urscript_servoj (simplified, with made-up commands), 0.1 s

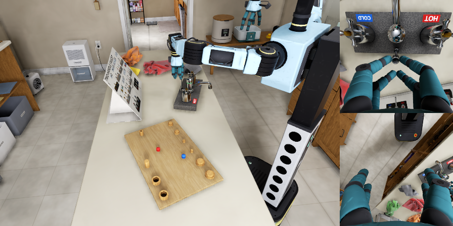R joints -21 133 52 114 -45 92 142, 363 -193 368, 0 0 -100, 0 100 0, 112, tips 19 -66 131, 19 66 131, -19 66 131, -19 -66 131. L joints 96 35 -105 73 102 -80 -23, 565 206 131, -3 -5 -100, -53 85 -3, 14, tips 18 14 130, 19 -17 131, -19 -7 131, -19 8 131. Torso joints 729. Base. Camera -259 1073 767, 58 -55 -61, -71 -70 -4
right: servoj([-0.3673, 2.3176, 0.9116, 1.9981, -0.7805, 1.5986, 2.4865])
right: rq_move(0)
right: set_thumb([0.019, -0.066, 0.131])
right: set_index([0.019, 0.066, 0.131])
right: set_middle([-0.019, 0.066, 0.131])
right: set_ring([-0.019, -0.066, 0.131])
left: servoj([1.6819, 0.6147, -1.8333, 1.2668, 1.7787, -1.4013, -0.3953])
left: rq_move(223)
left: set_thumb([0.018, 0.014, 0.130])
left: set_index([0.019, -0.017, 0.131])
left: set_middle([-0.019, -0.007, 0.131])
left: set_ring([-0.019, 0.008, 0.131])
set_torso([0.729])
set_base([0.000, 0.000, 0.0000])

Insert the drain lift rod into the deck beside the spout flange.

left: servoj([1.6818, 0.6149, -1.8336, 1.2678, 1.7781, -1.4009, -0.3947])
left: rq_move(191)
left: set_thumb([0.018, 0.023, 0.130])
left: set_index([0.019, -0.026, 0.131])
left: set_middle([-0.019, -0.019, 0.131])
left: set_ring([-0.019, 0.020, 0.131])
set_base([0.000, 0.000, -0.0003])
